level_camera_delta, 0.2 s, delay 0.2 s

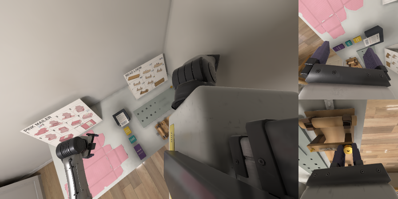R 356 864 167, 0 100 0, 68 0 -74, 22. L -337 648 -37, 0 100 0, 7 0 100, 94. Base. Head -86 69. Camera 976, 0 93 36, 100 0 0

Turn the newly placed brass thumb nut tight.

R500500500500500500515 L500500500
